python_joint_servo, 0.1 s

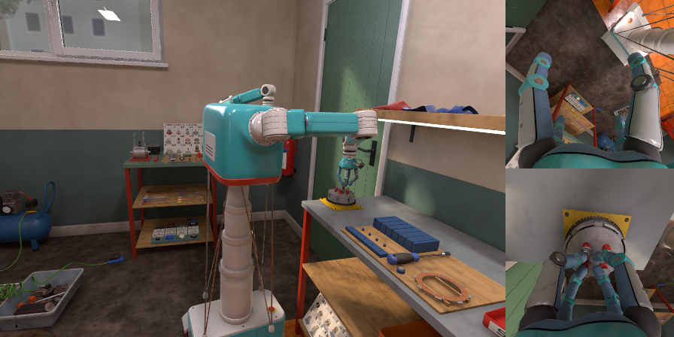R joints 88 34 -91 79 -84 73 109, 511 -113 113, 0 0 -100, -67 74 0, 17, tips 0 -15 123, 15 0 123, 0 15 123, -15 0 123. L joints 52 93 -20 129 -65 106 -34, 299 363 330, 0 0 -100, 0 -100 0, 126, tips 0 73 123, 73 0 123, 0 -73 123, -73 0 123. Torso joints 471. Base. Camera -366 -1096 482, 36 90 -24, 93 -36 3
right.servo_j([1.537, 0.593, -1.583, 1.375, -1.471, 1.273, 1.902])
right.gripper.move(0.017)
right.move_thumb(0.000, -0.015, 0.123)
right.move_index(0.015, 0.000, 0.123)
right.move_middle(0.000, 0.015, 0.123)
right.move_ring(-0.015, 0.000, 0.123)
left.servo_j([0.910, 1.628, -0.356, 2.260, -1.132, 1.845, -0.590])
left.gripper.move(0.126)
left.move_thumb(0.000, 0.073, 0.123)
left.move_index(0.073, 0.000, 0.123)
left.move_middle(0.000, -0.073, 0.123)
left.move_ring(-0.073, 0.000, 0.123)
torso.move(0.471)
base.move(0.000, 0.000, 0.000)

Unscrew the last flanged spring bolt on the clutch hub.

right.servo_j([1.541, 0.594, -1.593, 1.364, -1.459, 1.267, 2.321])
right.move_middle(0.000, 0.015, 0.124)
